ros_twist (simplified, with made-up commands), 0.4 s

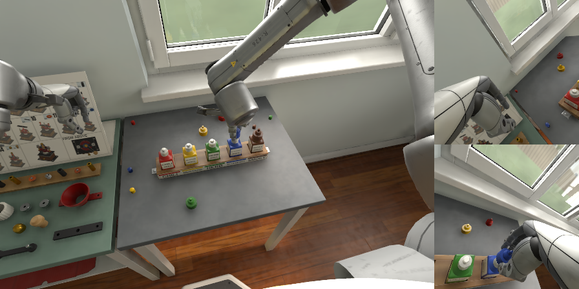R 571 -179 141, 0 1 -100, 87 -50 -1, 27, tips 15 31 134, 26 74 135, 7 74 135, -11 47 60. L 598 241 250, 0 0 -100, -98 21 0, 13, tips 15 -30 134, 16 -71 135, 7 -47 80, -11 -44 71. Base. Head -13 51. Camera 130 -16 656, 61 -14 -78, -23 -97 0

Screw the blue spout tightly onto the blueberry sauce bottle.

right_twist: {linear: {x: -0.001, y: 0.000, z: -0.046}, angular: {x: 0.00, y: 0.00, z: 0.00}}
right_gripper: {position: 0.011}
right_thumb: {thumb_x: 0.000, thumb_y: 0.000, thumb_z: 0.000}
right_index: {index_x: 0.000, index_y: 0.000, index_z: 0.000}
right_middle: {middle_x: 0.000, middle_y: 0.000, middle_z: 0.000}
right_ring: {ring_x: 0.000, ring_y: 0.000, ring_z: 0.000}
left_twist: {linear: {x: 0.000, y: 0.000, z: 0.000}, angular: {x: 0.00, y: 0.00, z: 0.00}}
left_gripper: {position: 0.013}
left_thumb: {thumb_x: 0.000, thumb_y: 0.000, thumb_z: 0.000}
left_index: {index_x: 0.000, index_y: 0.000, index_z: 0.000}
left_middle: {middle_x: 0.000, middle_y: 0.000, middle_z: 0.000}
left_ring: {ring_x: 0.000, ring_y: 0.000, ring_z: 0.000}
cmd_vel: {linear: {x: 0.000, y: 0.000}, angular: {z: 0.000}}
head: {pan: 0.00, tilt: 0.00}
